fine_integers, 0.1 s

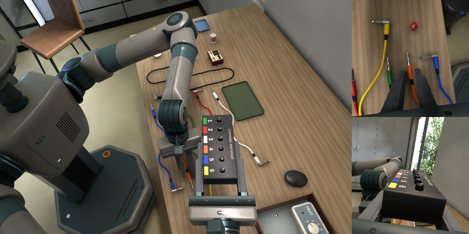R 696 38 1078, -34 94 0, 94 34 2, 70. L 581 62 804, 16 -21 -97, -79 -61 0, 21. Camera 777 -232 1601, -33 50 -80, 91 38 -14
69581,3799,107843,-9398,-13637,-9607,7008,58097,6244,80385,26927,-13315,3542,2088

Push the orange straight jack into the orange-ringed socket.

69570,3811,107900,-9386,-13627,-9611,6000,57937,6512,78943,26991,-13206,3529,2088
